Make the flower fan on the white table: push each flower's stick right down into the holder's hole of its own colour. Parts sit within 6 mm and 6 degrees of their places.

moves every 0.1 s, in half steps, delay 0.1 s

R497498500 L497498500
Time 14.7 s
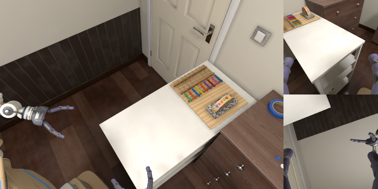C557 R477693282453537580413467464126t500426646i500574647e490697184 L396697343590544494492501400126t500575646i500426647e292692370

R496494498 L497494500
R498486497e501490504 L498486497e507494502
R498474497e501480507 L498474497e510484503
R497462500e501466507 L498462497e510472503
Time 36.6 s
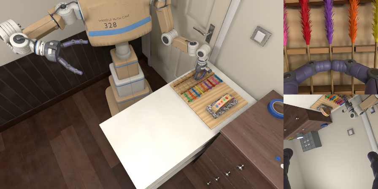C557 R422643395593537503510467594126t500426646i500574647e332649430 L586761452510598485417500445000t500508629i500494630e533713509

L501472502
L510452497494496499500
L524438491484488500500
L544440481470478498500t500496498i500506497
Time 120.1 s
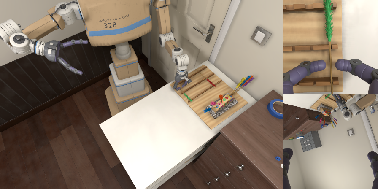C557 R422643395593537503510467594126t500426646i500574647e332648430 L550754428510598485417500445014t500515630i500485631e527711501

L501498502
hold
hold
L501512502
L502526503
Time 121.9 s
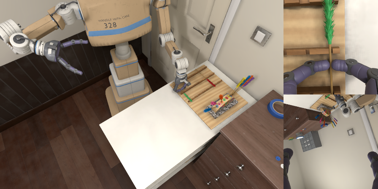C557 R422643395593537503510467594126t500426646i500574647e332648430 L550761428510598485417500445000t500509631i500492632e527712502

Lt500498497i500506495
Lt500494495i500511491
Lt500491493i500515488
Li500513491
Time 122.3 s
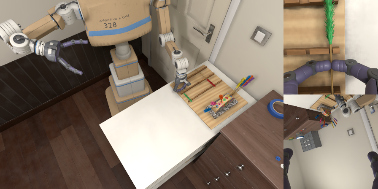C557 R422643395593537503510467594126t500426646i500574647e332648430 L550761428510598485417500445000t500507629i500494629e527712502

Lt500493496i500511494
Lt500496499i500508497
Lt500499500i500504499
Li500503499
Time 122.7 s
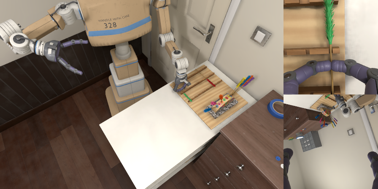C557 R422643396593537503510467594126t500426646i500574647e332648430 L550761428510598485417500445000t500508629i500494630e527712502

hold
L502488503
L502470503
L509446498495500497500t500497499i500504498
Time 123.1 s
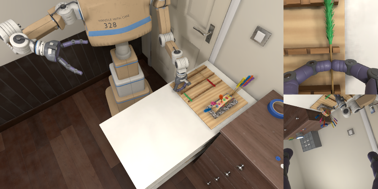C557 R422643395593537503510467594126t500426646i500574647e332649430 L550758428510598485417500445000t500508629i500494630e527712502

L521428488486504488500i500505498
L545422477473508478500t500496498i500506497
L565428466460512468500t500495497i500507496
L577432459449514461500i500508496
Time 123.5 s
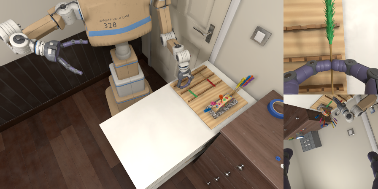C557 R422643395593537504510467594126t500426646i500574647e332648430 L558744423522592467414502449000t500508630i500494630e531712505

L581432454447516458500t500494496i500508495e554502552
L582434453447516458500i500509495e565494553
L581436454445516459500t500493496i500509495e567488552
L582436453445518459500e558484544
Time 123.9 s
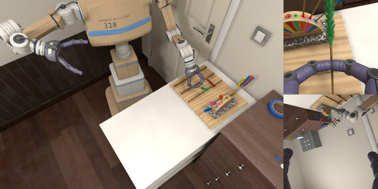C557 R422643396593537503510467594126t500426646i500574647e332649430 L575730411539564434411510456000t500507630i500495630e543711515

L585434453444518458500t500497498i500504498e546482530
L585436453444516458500e536482510
L584440454447514458500
L576452455456512466500
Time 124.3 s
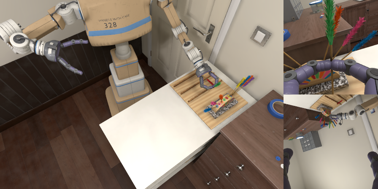C557 R422643396593537503510467594126t500426646i500574647e332649430 L592716400543522412410520461000t500507630i500495630e551707518

L565472454469508476500
L550494460483504488500
L533510471493502495500
L519514485
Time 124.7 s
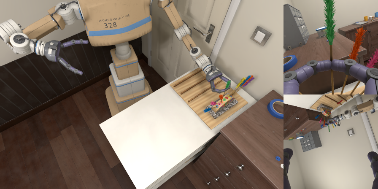C557 R422643395593537503510467594126t500426646i500574647e332648430 L603713391540505409411524462000t500507630i500495630e553703508

hold
hold
hold
hold
L502504503
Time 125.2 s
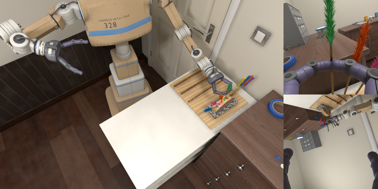C557 R422643396593537503510467594126t500426646i500574647e332648431 L604714390540505409411524462000t500507630i500495630e553703507

L505510503
L505510503
L504508505
L501504504
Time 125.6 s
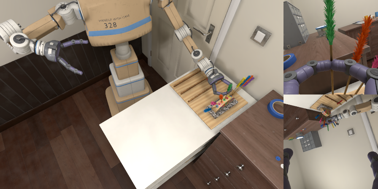C557 R422643395593537503510467594126t500426646i500574647e332648430 L604717391540505409411524462000t500507630i500495630e553702506

L501504504
L501504504
L501502504
L500502503
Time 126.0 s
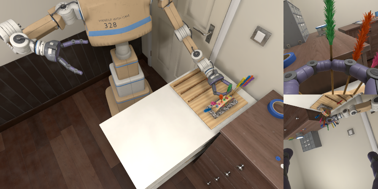C557 R422643396593537503510467594126t500426646i500574647e332648430 L605718391540505409411524462000t500507630i500495630e553702506

L501504504
L501506504
L502508503500500500500
L502508503
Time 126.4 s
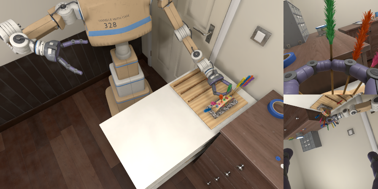C557 R422643396593537503510467594126t500426646i500574647e332648430 L605718391540504409411524462000t500507630i500495630e553702505

hold
hold
hold
L502510506i500504498
L505520506
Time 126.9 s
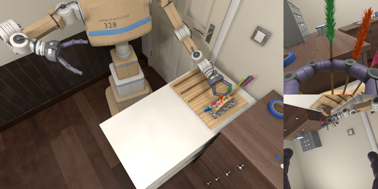C557 R422643395593537503510467594126t500426646i500574647e332648430 L605719391540504409411524462000t500508630i500495630e553702505

L506528508
L507530509
L506526508
L506522508
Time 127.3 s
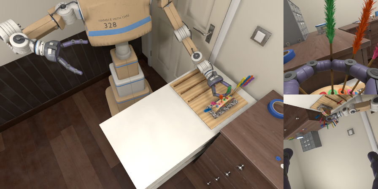C557 R422643395593537503510467594126t500426646i500574647e332648430 L606723392540504409411524462000t500508630i500495630e552702503

L505520506
L505518506
hold
hold
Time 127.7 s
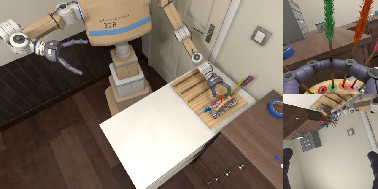C557 R422643396593537503510467594126t500426646i500574647e332648430 L606726392540504409411524462000t500508630i500495630e552701502

L501506504
hold
Lt500497498i500503499
Lt500499500i500501500
Lt500501500i500499500
Lt500503500i500497500
Lt500505500i500495500
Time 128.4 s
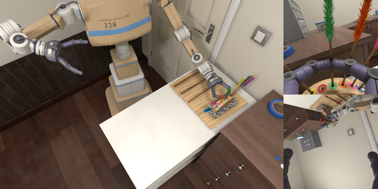C557 R422643395593537503510467594126t500426646i500574647e332649430 L607727392540505409411524462000t500508630i500494631e552702502

Lt500507500i500491500
hold
Li500495500
hold
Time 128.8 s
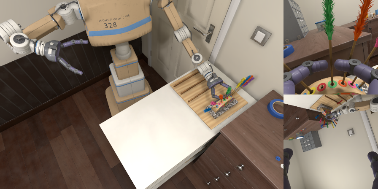C557 R422643396593537503510467594126t500426646i500574647e332648430 L607727392540504409411524462013t500515630i500486631e552702502

hold
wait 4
L498496504
hold
hold
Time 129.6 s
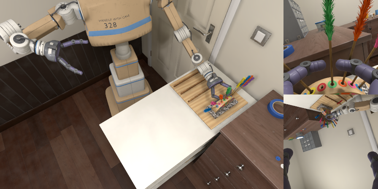C557 R422643396593537503510467594126t500426646i500574647e332648430 L606727392540504409411524462014t500516630i500485631e552702502

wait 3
Le484504487
Le475508481
Le474506480
Le479502481
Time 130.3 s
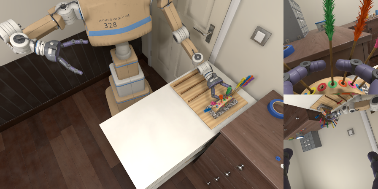C557 R422643396593537503510467594126t500426646i500574647e332649430 L606727392540504409411524462014t500516630i500485631e548703501

Le481498476
Le483496475
Le486492476
L499496506e487492477
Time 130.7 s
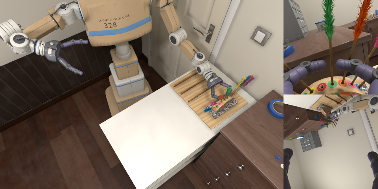C557 R422643395593537503510467594126t500426646i500574647e332649430 L606727392540504409411524462014t500516630i500485631e543703497

L492496516e479508496
L486496534501500502500e466526519
L479500557507498505500
L476504575514496512500
